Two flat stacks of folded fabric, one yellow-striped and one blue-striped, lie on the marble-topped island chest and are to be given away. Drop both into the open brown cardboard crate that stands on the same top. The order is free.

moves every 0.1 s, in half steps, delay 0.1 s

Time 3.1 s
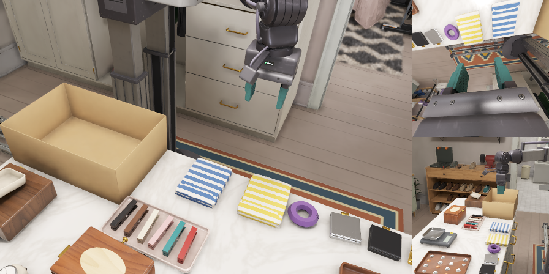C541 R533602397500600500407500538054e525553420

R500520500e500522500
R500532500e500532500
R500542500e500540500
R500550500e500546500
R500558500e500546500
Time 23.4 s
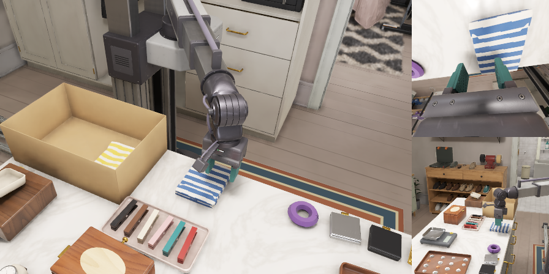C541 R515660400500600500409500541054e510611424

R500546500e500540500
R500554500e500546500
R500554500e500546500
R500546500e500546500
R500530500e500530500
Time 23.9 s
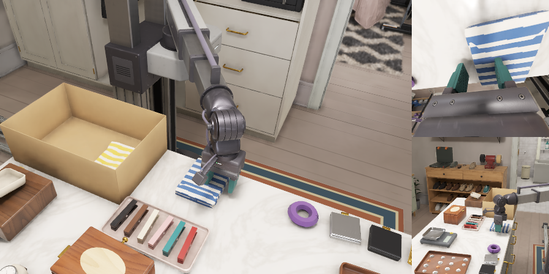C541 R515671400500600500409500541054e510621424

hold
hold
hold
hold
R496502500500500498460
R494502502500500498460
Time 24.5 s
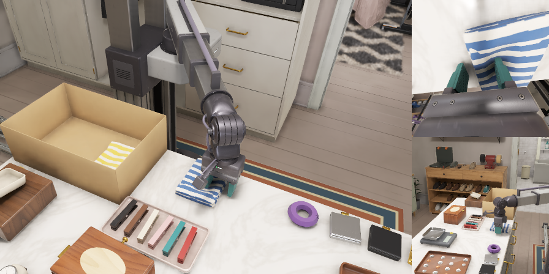C541 R515673400499600500409499541054e510625424

R490502505500500498460
R488502505
R486500505
R486500505498500496460
R486502505498500496463
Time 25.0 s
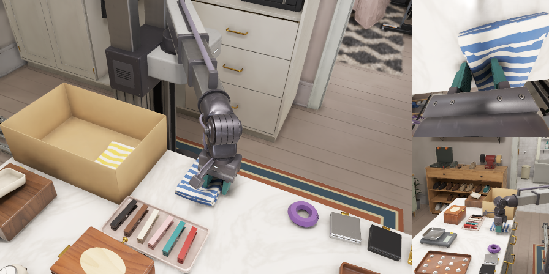C541 R513674401499600501409499541037e508625425

R486502505
R490502505
R492500503
hold
hold
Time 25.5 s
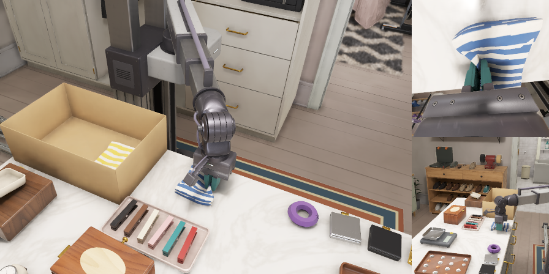C541 R510674402500600500409500541007e505625427

hold
R498498500
R498492500e500490500
R498480500e500480500
R498468500e500468498
R500456500e502458498
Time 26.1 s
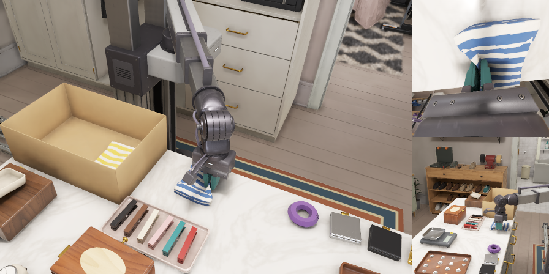C541 R510672402500600500409500541007e505623427

R500446500e502454498
R500438500e502452500
R500442500e502454500
R500440500e502454498
R500442500e502454498
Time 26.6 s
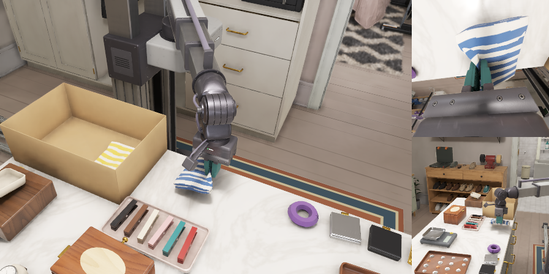C541 R509660402500600500409501541007e505611427

R500440500e502454500
R500440500e502454498
R500440500e502454500
R500442500e502454500
R500440500e502454500
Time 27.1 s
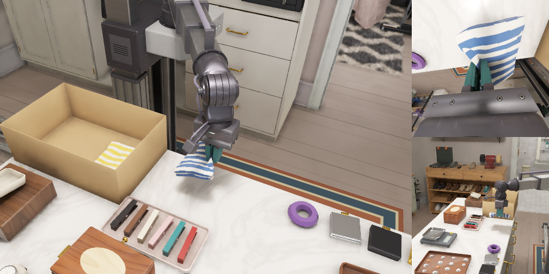C541 R510647402500600500409501541007e505599427

R500442500e502454500
R500442500e502454500
R500440500e502454500
R500440500e502454500
R500440500e502454500
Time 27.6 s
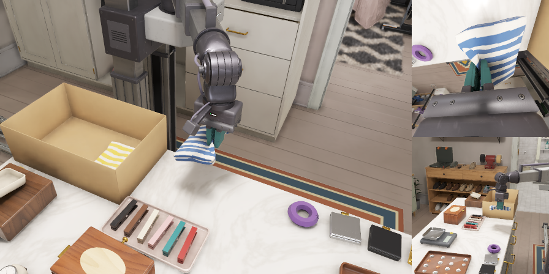C541 R510635402500600500409500541007e505586427

R500444500e502454500
R500450500e502454500
R500460500e502462500
R500476500e500478500
hold
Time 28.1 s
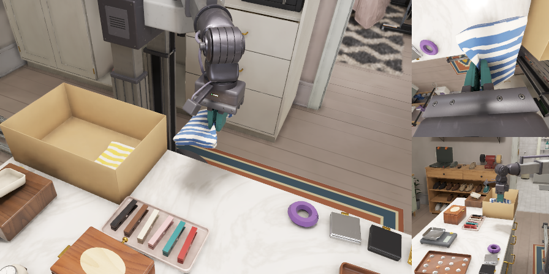C541 R510623402500600500409500541007e505574427

hold
R474502508
R447500517
R421500525
R408500528500502502500
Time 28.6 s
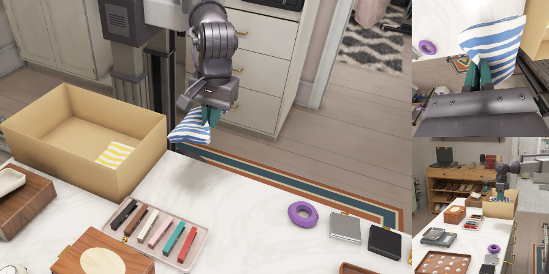C541 R504622404501600500409501541007e500573429

R400500530
R398500531
R398500531
R398500531
R398500533
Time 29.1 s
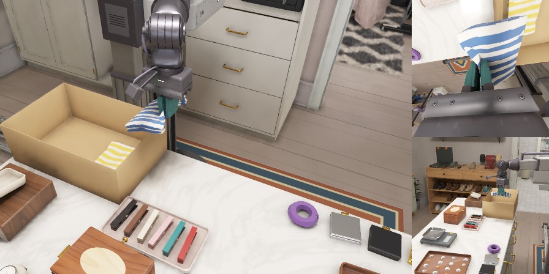C541 R479622412500600499409501542007e479573437

R398500531
R400500530
R398500531
R398500531
R398500531
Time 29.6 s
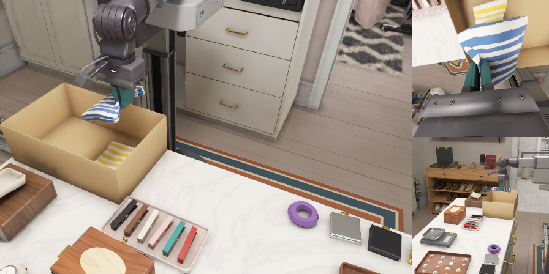C541 R452622420500600499409501542007e457573445

R398500531
R398500531
R398500531
R402500530
R419500525
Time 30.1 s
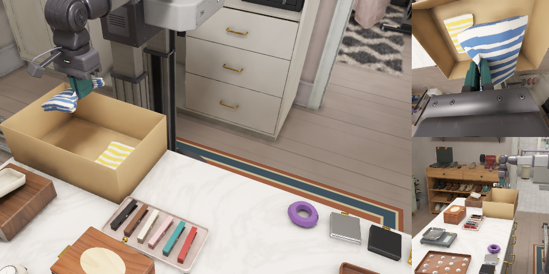C541 R426622428500600499409501542007e435573451

R441500518
R468500508
R488500503502502500500
hold
hold
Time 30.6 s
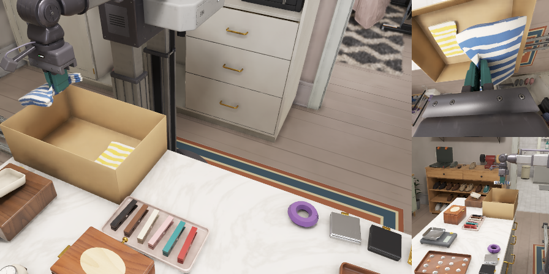C541 R413622432500600500409500542007e424573454

hold
hold
R500504498
R500512498e502512500
R500524500e502524502
